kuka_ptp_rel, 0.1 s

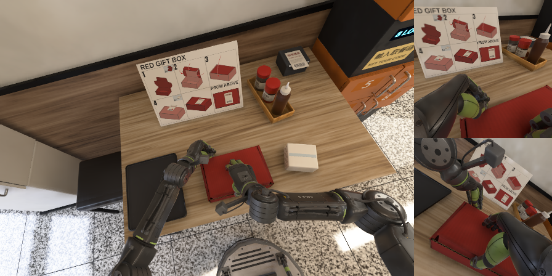R joints 60 18 -72 103 25 -86 77, 507 22 107, 5 14 -99, 100 0 5, 81, tips 14 0 124, 21 95 125, 4 98 125, -13 96 121, -28 95 107. L joints 61 28 -69 67 69 -37 43, 645 66 72, -2 -57 -82, -100 5 0, 0, tips 14 -43 122, 22 -51 126, 4 -51 125, -13 -51 122, -27 -53 110. Torso joints 390. Base. Camera 373 73 796, 43 0 -90, -23 -97 -11

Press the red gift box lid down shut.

R: PTP_REL {A1 -0.12, A2 -0.03, A3 0.34, A4 -0.31, A5 1.31, A6 -0.21, A7 -0.44}
R: GRIP(86.6)
R: SET_thumb({thumb_x 0.5, thumb_y -1.6, thumb_z -0.4})
R: SET_index({index_x 0.0, index_y 1.1, index_z 0.0})
R: SET_middle({middle_x -0.4, middle_y 1.2, middle_z -0.2})
R: SET_ring({ring_x 0.0, ring_y 1.0, ring_z -0.1})
R: SET_little({little_x 0.3, little_y 1.0, little_z -0.6})
